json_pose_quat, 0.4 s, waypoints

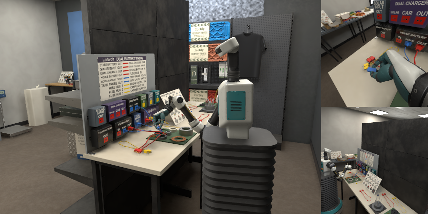R 458 -109 994, -12 66 -74, 99 14 -4, 1, tips 13 36 124, 16 59 126, 7 45 63, -10 42 56, -22 41 51. Base. Camera 115 1338 1453, 21 -95 -21, -98 -21 -2
{"arm": {"position": [0.458, -0.109, 0.994], "rotation": [0.280, -0.619, -0.699, -0.222], "gripper": 0.001, "thumb": [0.013, 0.036, 0.124], "index": [0.016, 0.059, 0.126], "middle": [0.007, 0.045, 0.063], "ring": [-0.010, 0.042, 0.056], "little": [-0.022, 0.041, 0.051]}, "base": [0.000, 0.000, 0.000]}

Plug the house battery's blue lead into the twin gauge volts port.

{"arm": {"position": [0.520, -0.134, 1.074], "rotation": [0.291, -0.718, -0.574, -0.266], "gripper": 0.000, "thumb": [0.016, 0.048, 0.120], "index": [0.018, 0.047, 0.121], "ring": [-0.010, 0.043, 0.056], "little": [-0.021, 0.041, 0.051]}}
